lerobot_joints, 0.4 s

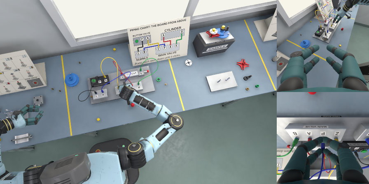R joints 42 62 -47 121 52 -83 -41, 492 -255 101, 42 0 -91, -1 100 -1, 0, tips 19 -6 131, 19 6 131, -19 8 132, -19 -9 132. L joints -2 61 29 130 109 -80 62, 403 233 290, 37 -72 -58, -89 -45 0, 17, tips 19 17 131, 19 -17 131, -19 -17 131, -19 17 131. Torso joints 673. Base. Camera 113 -252 1302, 27 -6 -96, -22 -98 0
{"right_j1.pos": 41.6, "right_j2.pos": 61.9, "right_j3.pos": -47.4, "right_j4.pos": 121.5, "right_j5.pos": 51.9, "right_j6.pos": -82.6, "right_j7.pos": -40.7, "right_grip.pos": 0, "right_thumb_x.pos": 18.6, "right_thumb_y.pos": -5.6, "right_thumb_z.pos": 130.8, "right_index_x.pos": 18.6, "right_index_y.pos": 5.6, "right_index_z.pos": 131.1, "right_middle_x.pos": -18.6, "right_middle_y.pos": 8.2, "right_middle_z.pos": 131.6, "right_ring_x.pos": -18.6, "right_ring_y.pos": -8.5, "right_ring_z.pos": 132.1, "left_j1.pos": -2.3, "left_j2.pos": 61.0, "left_j3.pos": 28.8, "left_j4.pos": 129.5, "left_j5.pos": 108.6, "left_j6.pos": -79.7, "left_j7.pos": 62.4, "left_grip.pos": 16, "left_thumb_x.pos": 18.6, "left_thumb_y.pos": 16.8, "left_thumb_z.pos": 131.2, "left_index_x.pos": 18.6, "left_index_y.pos": -16.8, "left_index_z.pos": 131.3, "left_middle_x.pos": -18.6, "left_middle_y.pos": -17.4, "left_middle_z.pos": 131.0, "left_ring_x.pos": -18.6, "left_ring_y.pos": 17.0, "left_ring_z.pos": 131.1, "t1.pos": 672.8, "forward.pos": 0.0, "left.pos": 0.0, "turn_left.pos": 0.0}

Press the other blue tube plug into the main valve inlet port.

{"right_j1.pos": 39.8, "right_j2.pos": 61.4, "right_j3.pos": -48.6, "right_j4.pos": 120.3, "right_j5.pos": 49.8, "right_j6.pos": -80.2, "right_j7.pos": -40.7, "right_grip.pos": 0, "right_thumb_x.pos": 18.6, "right_thumb_y.pos": 2.2, "right_thumb_z.pos": 127.5, "right_index_x.pos": 18.6, "right_index_y.pos": -7.3, "right_index_z.pos": 124.8, "right_middle_x.pos": -18.6, "right_middle_y.pos": -5.9, "right_middle_z.pos": 125.2, "right_ring_x.pos": -18.6, "right_ring_y.pos": 6.7, "right_ring_z.pos": 125.6, "left_j1.pos": -2.2, "left_j2.pos": 61.1, "left_j3.pos": 28.6, "left_j4.pos": 129.4, "left_j5.pos": 108.6, "left_j6.pos": -79.5, "left_j7.pos": 62.3, "left_grip.pos": 16, "left_thumb_x.pos": 18.6, "left_thumb_y.pos": 17.0, "left_thumb_z.pos": 131.3, "left_index_x.pos": 18.6, "left_index_y.pos": -17.4, "left_index_z.pos": 131.5, "left_middle_x.pos": -18.6, "left_middle_y.pos": -17.5, "left_middle_z.pos": 131.0, "left_ring_x.pos": -18.6, "left_ring_y.pos": 17.0, "left_ring_z.pos": 131.2, "t1.pos": 672.7, "forward.pos": 0.0, "left.pos": 0.2, "turn_left.pos": 0.0}
